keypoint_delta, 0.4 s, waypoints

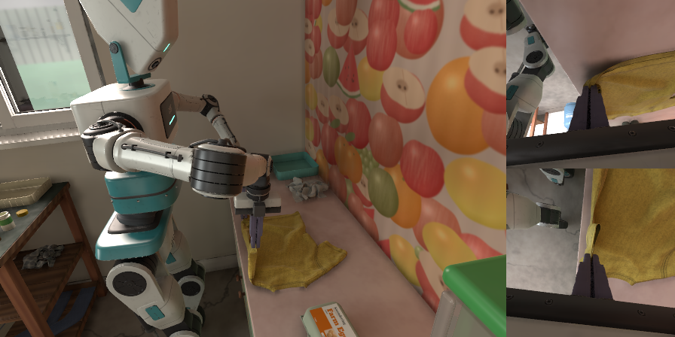R -38 584 712, -11 99 -1, 98 11 14, 3. L -86 659 971, 6 77 -64, 100 -1 8, 2. Base. Camera 701, -3 43 90, 100 8 0

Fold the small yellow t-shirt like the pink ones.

R558519512478493493469496493 L517504503471499496481493495 B500500500
